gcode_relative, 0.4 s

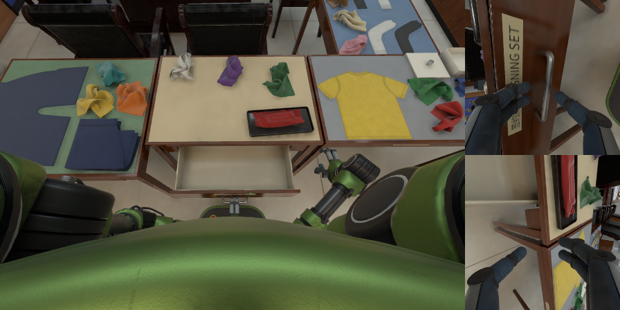R 363 -387 883, 71 0 -70, 70 0 71, 49, tips 0 -34 145, 12 33 147, -12 32 147. L 201 -9 694, 85 0 -53, -53 0 -85, 37, tips 0 27 146, 12 -27 147, -12 -27 147. Base. Head 0 69. Camera 87 -1 1638, 36 0 -93, 0 -100 0

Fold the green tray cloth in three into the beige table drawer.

T1 G91 G1 X3.4 Y2.7 Z1.4 A1.0 B0.0 C-1.5 S46.3
T1 M100 (thumb) 0.0 2.3 -1.0
T1 M100 (index) 0.0 -2.3 -1.0
T1 M100 (middle) 0.0 -3.3 -1.0
T2 G91 G1 X-2.3 Y9.6 Z53.5 A-2.9 B2.2 C1.8 S36.2
T2 M100 (index) 0.0 1.0 -0.3
T2 M100 (middle) 0.0 1.8 -0.1
